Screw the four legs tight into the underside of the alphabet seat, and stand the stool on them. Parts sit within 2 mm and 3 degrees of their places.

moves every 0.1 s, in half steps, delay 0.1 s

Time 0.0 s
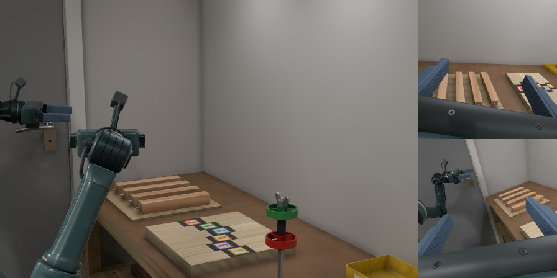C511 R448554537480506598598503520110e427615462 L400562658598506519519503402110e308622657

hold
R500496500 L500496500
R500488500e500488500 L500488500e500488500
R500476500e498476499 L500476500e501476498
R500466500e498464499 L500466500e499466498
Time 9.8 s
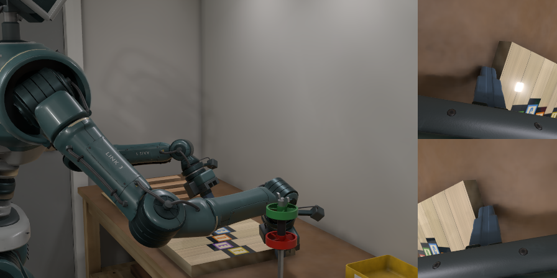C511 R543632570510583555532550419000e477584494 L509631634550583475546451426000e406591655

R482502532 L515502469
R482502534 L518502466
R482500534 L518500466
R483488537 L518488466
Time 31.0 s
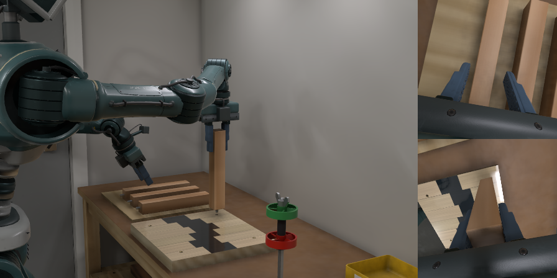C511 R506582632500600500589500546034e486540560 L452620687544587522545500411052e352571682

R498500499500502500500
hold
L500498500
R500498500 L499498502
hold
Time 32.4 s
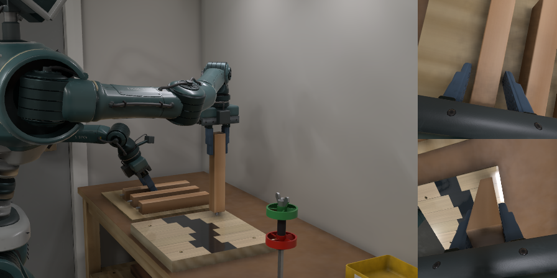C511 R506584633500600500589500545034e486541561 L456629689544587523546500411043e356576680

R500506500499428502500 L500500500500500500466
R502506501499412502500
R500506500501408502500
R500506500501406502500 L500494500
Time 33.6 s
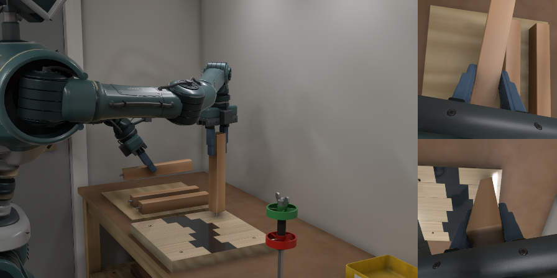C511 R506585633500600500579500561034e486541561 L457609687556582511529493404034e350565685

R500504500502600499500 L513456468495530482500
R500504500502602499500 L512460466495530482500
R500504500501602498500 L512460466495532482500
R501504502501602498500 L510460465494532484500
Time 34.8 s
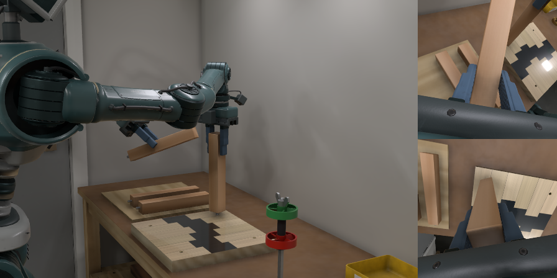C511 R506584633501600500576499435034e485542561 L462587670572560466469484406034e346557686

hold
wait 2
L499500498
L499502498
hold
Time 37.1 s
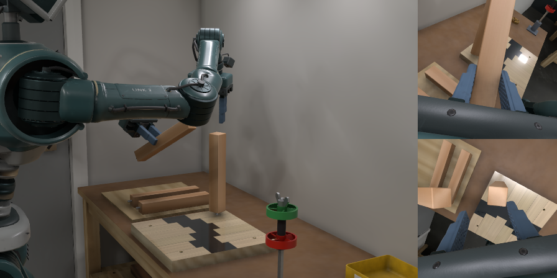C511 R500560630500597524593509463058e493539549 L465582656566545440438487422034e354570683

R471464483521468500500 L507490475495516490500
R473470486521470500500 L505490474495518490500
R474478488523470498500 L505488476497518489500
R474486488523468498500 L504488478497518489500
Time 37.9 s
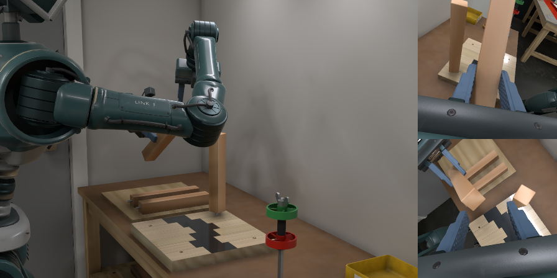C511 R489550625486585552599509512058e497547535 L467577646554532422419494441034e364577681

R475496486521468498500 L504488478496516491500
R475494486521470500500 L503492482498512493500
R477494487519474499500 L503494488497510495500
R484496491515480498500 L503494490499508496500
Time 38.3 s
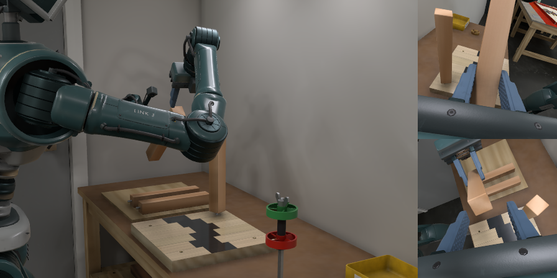C511 R484549622476577559595504532058e497554529 L467575642548528417413498450034e369580679

R489498495511486499500 L502496492499506496500
hold
R496500499
R498500499 L500498500
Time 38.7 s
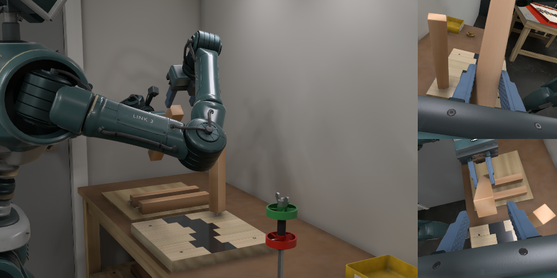C511 R481548620469571563589500545058e496557527 L468575640544526414411500455034e371580679

hold
hold
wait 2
R500500500500498500500
hold
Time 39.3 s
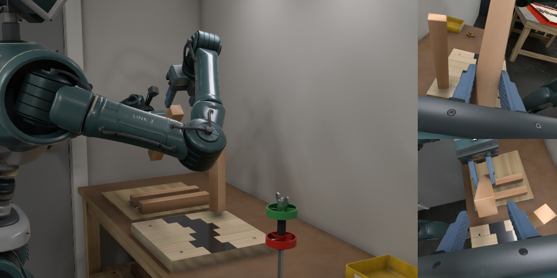C511 R481549620468571563589500545058e496557527 L468574640544526414411500455034e371580679

hold
R493512508499500502500
R487526517499498502500e490520514
R482538526
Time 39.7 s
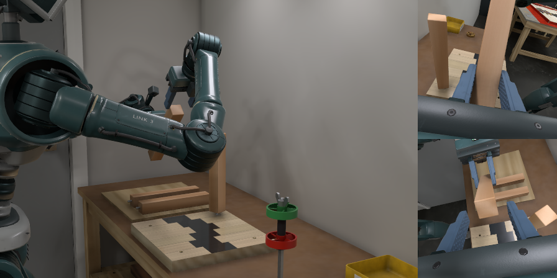C511 R480550622467571563589501546058e496557527 L468574640544526414411500455034e371580679

R480540532499498502500
R480540534
R483538530
R484530527
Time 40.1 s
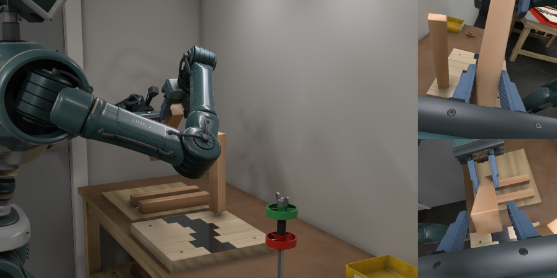C511 R476559628466571562588502547058e493562531 L468574641544526414411500454034e371580679

R488524521 L500498500
R492514512
hold
hold
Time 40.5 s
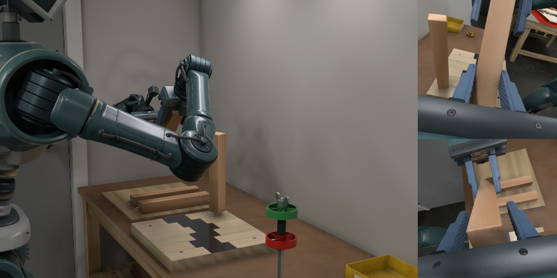C511 R474563632466571562588502547058e492564534 L468574641544526414411500455034e371580679

R501498498500500500460
R500500500500500500460
R500500500500500500460
R500500500500500500460
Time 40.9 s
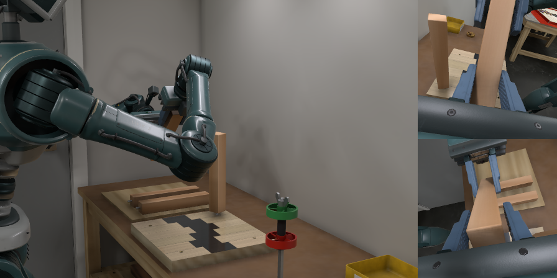C511 R474563632466571562588502547043e492564534 L468574641544526414411500455034e371580679

R500500500500500500462
hold
L500500500500502500524
hold
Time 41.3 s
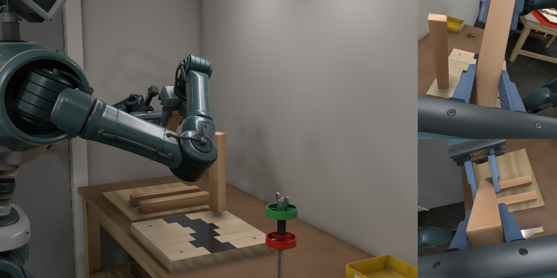C511 R474563632466571562589501547034e492564534 L468574641544526414411500454034e371580679

L500500500
R500496500
hold
hold
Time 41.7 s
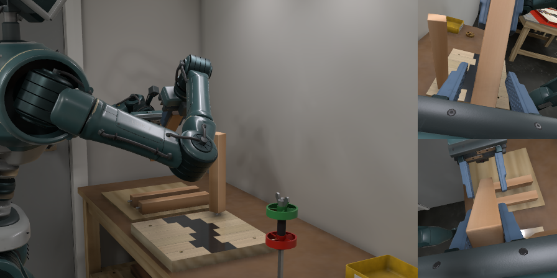C511 R474563632466571562588502547034e492564534 L468574641543526414411500455058e372580679

hold
R501502496497500497500 L499500504
R505506491492500493500 L496498507
R508510486484502489500 L494496513500498500500
R512514481477502487500 L493498517499496502500
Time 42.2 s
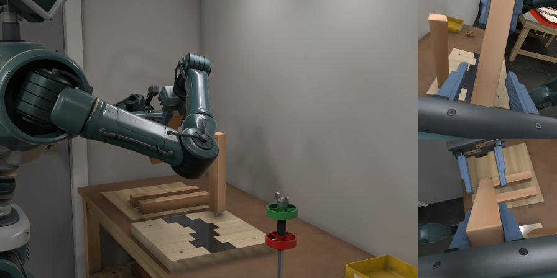C511 R474564631468575558588501547034e492563534 L467574642543526414411500455058e371580679

R516516473471502483500 L494502521503488505500
R523518465470502483500 L495508524504482509500
R533520451470500483500 L497516526504474514500
R541524439470500483500 L500520527505470518500
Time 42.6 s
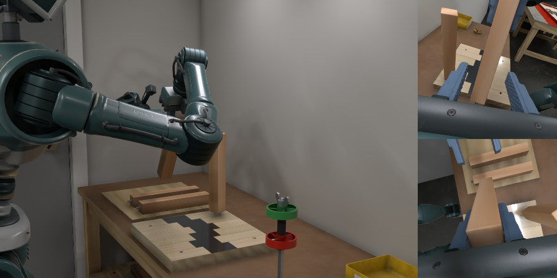C511 R478568624479589541589500545034e494556536 L466575646550530419416496446058e367578680

R547524432470500483500e517466470 L500522529507468519500
R550524429470500483500e521448462 L500522529507466519500
R552522428469500485500e520446460 L498522529505466518500
R558520429473500486500e516452461 L498522529505466518500
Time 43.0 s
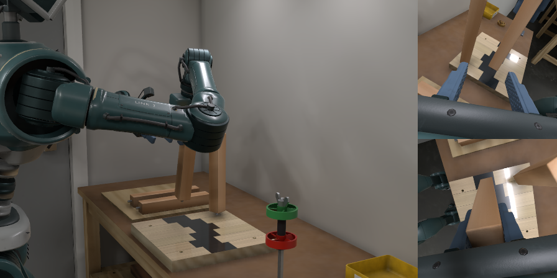C511 R488573610491598520589500545034e498549530 L467580652564541435432489427058e359573682

R566518436478500489500e512460460 L497522530507466519500
R576514439483500493500 L497520530507466519500
R585512443489500495500 L497520530505466518500
R588510446493500496500 L494522529505468518500
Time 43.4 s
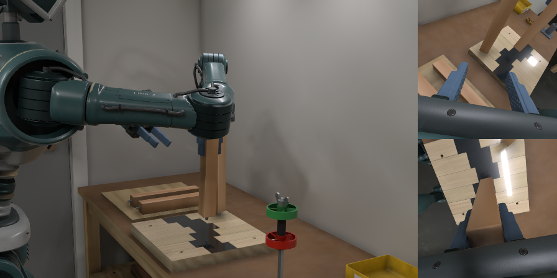C511 R503577596497600504589501545034e500541522 L466584659571553454454484412058e353566685

R583510451495500496500 L491524524507468519500
R573510457495500496500 L486524519507466519500
R551510469 L483524516505466518500
R530508484 L480526513505466520500
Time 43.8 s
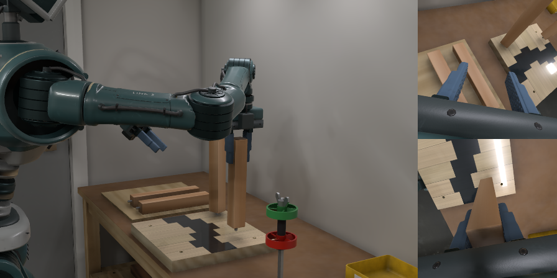C511 R519579586499600501589500545034e501540515 L464590663572564474479484403058e350560687

R512504493498500499500 L478526512505466520500
L478526512505466518500
L476526512507466519500
L476526510507466519500
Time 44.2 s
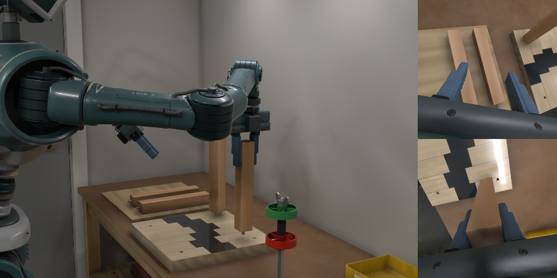C511 R522580584500600500589500545034e501540514 L460595666566574494505487401058e350560687

L476526510505466518500
L476526510505466520500
L476524510505468520500
L477522508506470516500
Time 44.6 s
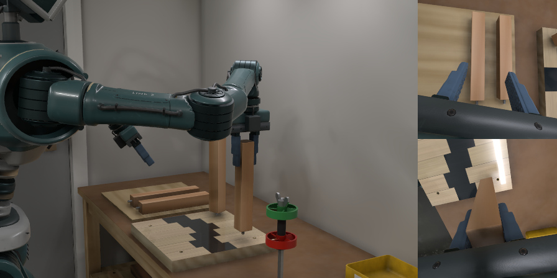C511 R522580584500600500589500545034e501540514 L456600668556582510528493404058e353565686

L482516505505478512500
L489510503504486509500
L495506503
R500500500
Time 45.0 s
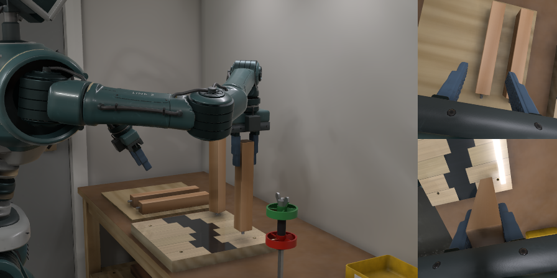C511 R522580585500600500589500545034e501540514 L452604670545586522545500410058e357570684

L498500499
L498500499500498500500
L500500500
hold
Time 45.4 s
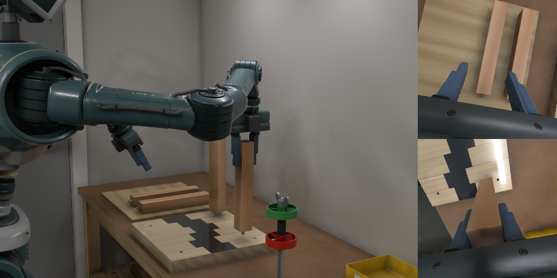C511 R522580585500600500589500545034e501540514 L452604670545586523545500411058e357570684

hold
hold
hold
R498496499
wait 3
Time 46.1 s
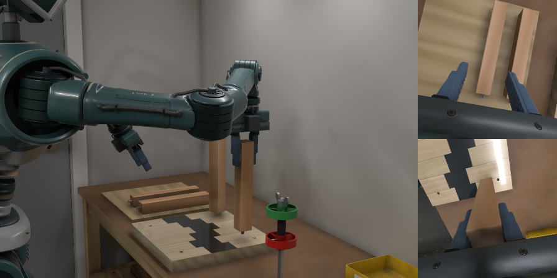C511 R522580584500600500589500545034e501540514 L452604670545587523545500411058e358570684

R508502502 L508516500499502502495
R517504507 L516534503
R526506512502500499500 L526556505
R529506515 L530568504
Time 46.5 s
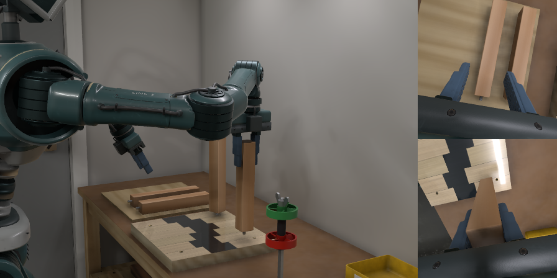C511 R523581585500600500589500545034e501540515 L454607670544587522545500411053e359572683

R526506512 L528562504
R521504508 L522544504
L510522501500500500500
R501498502 L502506501
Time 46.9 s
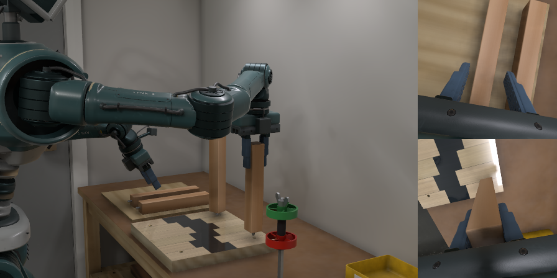C511 R529582587500600501589500545034e501540518 L459619671544587522545500411053e362578680

L500500500
hold
R500500500 L502502501500500500503
R500502500 L508518509
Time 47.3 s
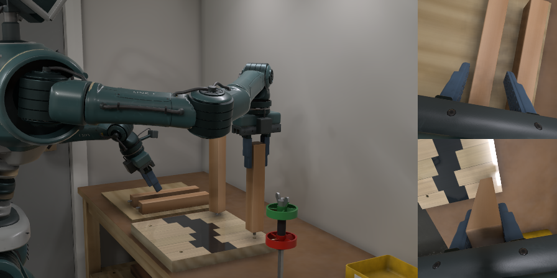C511 R529582588500600501589499545034e501540518 L460620671544587522545500411053e363579679

R500504500 L516536515
R499510502 L519542514
R499512502 L518534509500498500460
R500512500 L509520505500498500460
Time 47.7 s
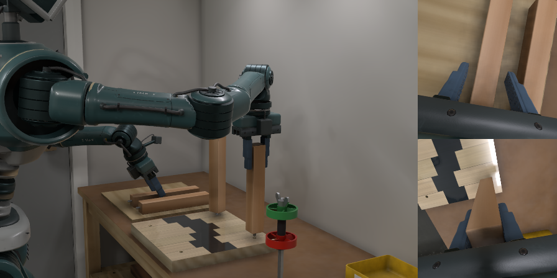C511 R529583588500600501589499545034e501540518 L463626673544587522545500411056e365581678

R501506498501494498500 L504506501500500500460
R500504500500462500500 L500500500500500500460
R502506501500428500500 L500500500500500500464
R502506501500412500500
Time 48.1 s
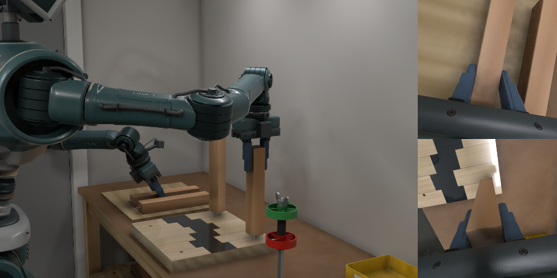C511 R529584588501600501584499554034e501541518 L464629674544587522545500411034e366582677

R500506500500408500500
R500506500502406501500 L500492500
R500506500501418502500 L500482500500502500500
R500506500500484500500 L502460501499506498500
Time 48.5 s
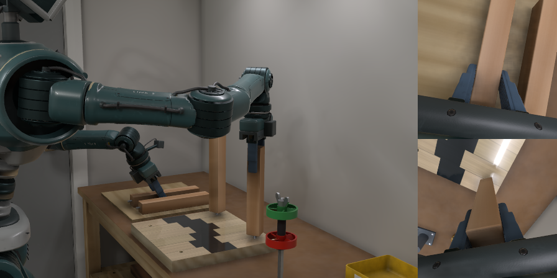C511 R529584588501600501534499594034e501539518 L464628673544587522545500411034e366582677

R500506500500554500500 L504440499498510493500
R500506500502592501500 L506424495497518489500
R500504500502600501500 L507420492496524486500
R498504499501602498500 L507428490494528484500
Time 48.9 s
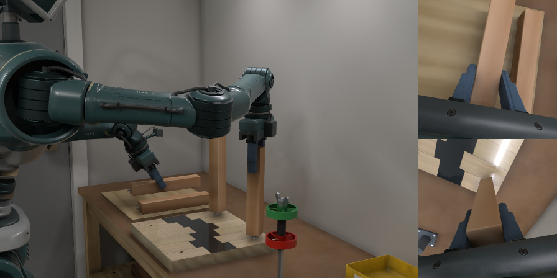C511 R529585588500600501552499585034e501540518 L464617673549586517538497408034e364577680

R498504501501600498500 L508440488495530482500
R500504500500600500500 L505452483495530482500
R500504500502602501500 L506458481495530482500
R499504502502602499500 L506460481495530482500
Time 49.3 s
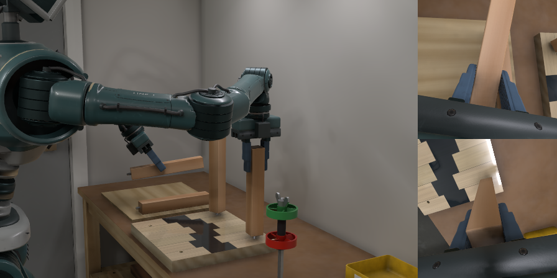C511 R529585588501600501596499529034e501541518 L465604670561579502517490402034e358569684

R499504502501600498500 L504460480494532484500
R501504502501600498500 L504458480494530484500
R502504501502594499500 L503458482495530482500
R502496501502562499500 L503460482495528482500
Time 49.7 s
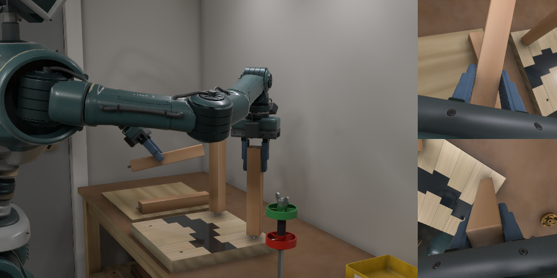C511 R529585588501600500591499458034e500542519 L466596666569571484493485401034e354563686

R500490500 L503464482494526484500
L502472486495520488500
L498480491498514493500
L497490495499508496500
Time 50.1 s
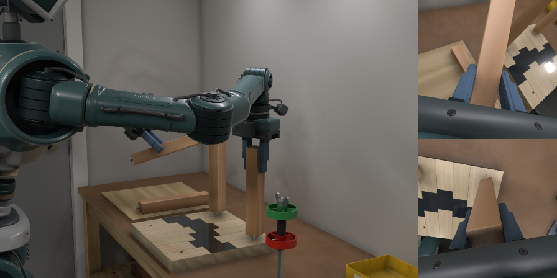C511 R529585588501600500576500435034e500542519 L466588662572562468473483405034e352560687

hold
L500500500
hold
R499490502501500498524
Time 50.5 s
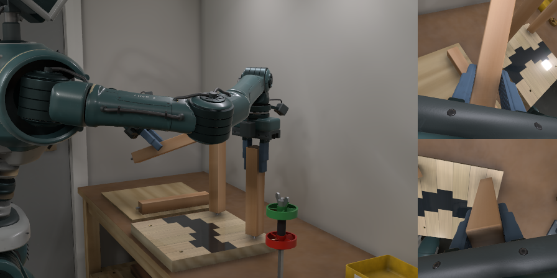C511 R529585588501600501576500435034e500542519 L466587662572561466469484406034e352560687

R499494502 L499498498499502498500
R500498500 L500496494499504498500
R499510498 L500496492499506496500
R501506498 L503494490499508496500
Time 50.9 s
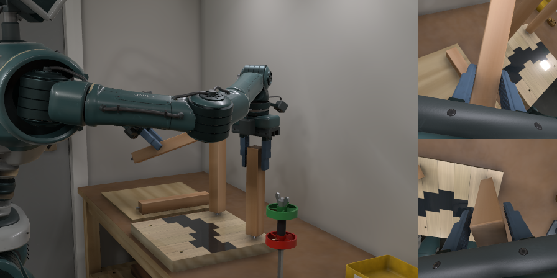C511 R529583588502600501576499435053e500542519 L466587661572560464467483407034e352561687

R500490500502498501500 L501492488498512493500
R500472500504494499500 L502490486496516491500
R499448502508490500500 L503490484496516491500
R496430505511486499500 L504488485496516491500
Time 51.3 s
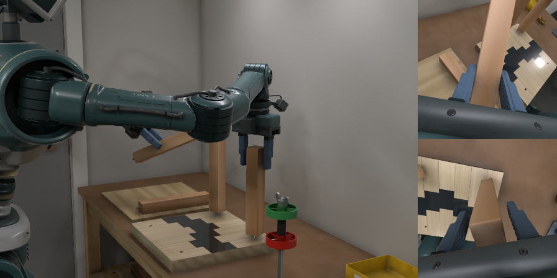C511 R529581588502600502578500437058e501541518 L467586659571556457459484410034e352562687

R486426513513480498500 L505486483496516491500
R473434521517476499500 L503488482496518491500
R461446528519474499500 L503488482497518489500
R453454534521472500500 L503488482497518489500
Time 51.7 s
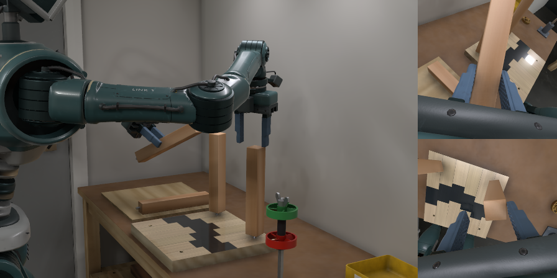C511 R526567591502599512585505448058e501536516 L467583655569550447447485417034e355566686

R445458538523470498500 L503488482496516491500
R445460540523468498500 L503488482496516491500
R443462538523468498500 L503488484496518491500
R443462538523470498500 L503488484497518489500
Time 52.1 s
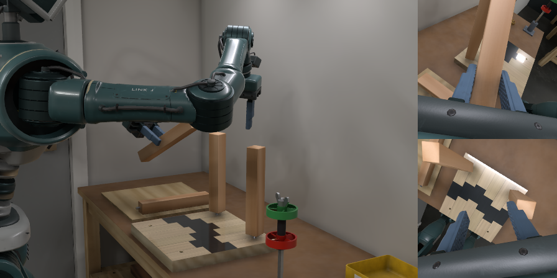C511 R516559598500596526594510466058e501536516 L468581652565545439437487423034e358570684

R446470536521470498500 L501488484497518489500
R448478535521468498500 L501488482495518490500
R451486534523468498500 L503488482495518490500
R453492532523470498500 L503490482496516491500
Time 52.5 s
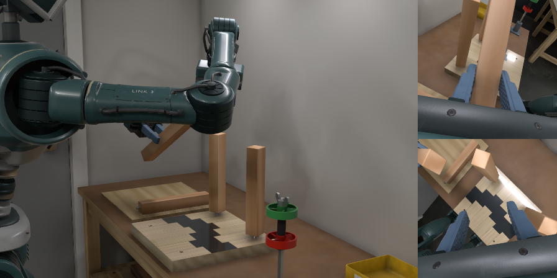C511 R504551606493590542599511493058e501537517 L468578648559537428425491434034e362573683

R452494530523470500500 L501490484496516491500
R452496530523468500500 L500490485496516491500
R452494530523468498500 L501488484496516491500
R454494530523470498500 L502490486498516491500
